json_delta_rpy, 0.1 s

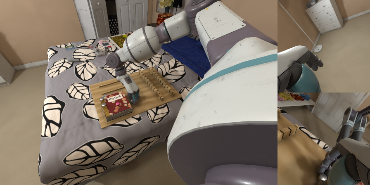R 496 -503 723, 0 0 -100, -91 42 0, 15, tips 22 39 154, 34 74 155, 9 74 154. L 788 338 1074, 0 0 -100, -100 0 0, 119, tips 22 14 152, 30 -130 154, 6 -130 154. Base. Head -60 45. Camera 202 -70 1298, 35 -61 -71, -87 -50 0

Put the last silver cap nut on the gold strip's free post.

{"right": {"grip": 0.00, "thumb": {"thumb_x": 0.8, "thumb_y": 6.4, "thumb_z": -3.2}, "index": {"index_x": -0.5, "index_y": -3.3, "index_z": -0.9}, "middle": {"middle_x": -1.0, "middle_y": -3.1, "middle_z": -2.0}}}
